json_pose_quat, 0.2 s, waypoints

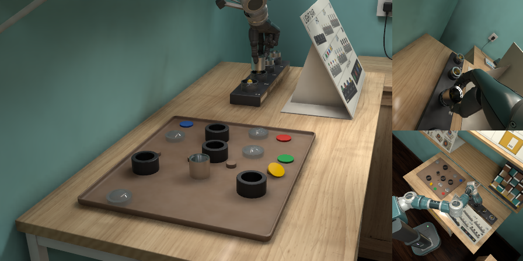R -91 -703 110, 1 -1 -100, -99 -16 0, 35, tips 14 21 124, 23 72 125, 6 71 125, -10 43 56, -22 42 51. Base. Camera 1167 64 494, -71 -58 -39, -62 78 -3
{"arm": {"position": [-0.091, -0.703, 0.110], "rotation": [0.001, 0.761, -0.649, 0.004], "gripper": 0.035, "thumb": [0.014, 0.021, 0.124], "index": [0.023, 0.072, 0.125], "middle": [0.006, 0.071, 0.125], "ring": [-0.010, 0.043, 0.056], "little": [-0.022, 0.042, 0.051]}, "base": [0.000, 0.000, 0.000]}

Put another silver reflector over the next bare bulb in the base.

{"arm": {"position": [-0.093, -0.700, 0.103], "rotation": [-0.003, 0.757, -0.650, 0.074], "gripper": 0.020, "thumb": [0.016, 0.037, 0.120], "index": [0.022, 0.064, 0.123], "middle": [0.006, 0.062, 0.122], "ring": [-0.010, 0.042, 0.056], "little": [-0.021, 0.041, 0.052]}}
